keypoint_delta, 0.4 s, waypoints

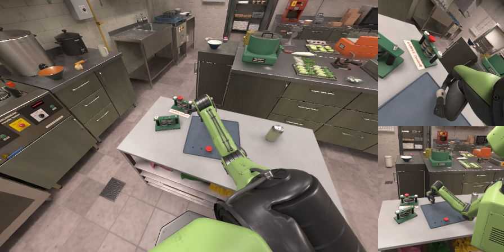R 80 551 553, 18 98 0, -1 0 100, 9, tips 17 30 107, 18 63 108, 7 45 63, -10 43 56. Head -28 49. Camera 633, 0 75 66, 100 0 0

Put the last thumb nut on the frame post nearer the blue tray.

R391480506503500524490500503t500508496i502490495m500500500r500500500
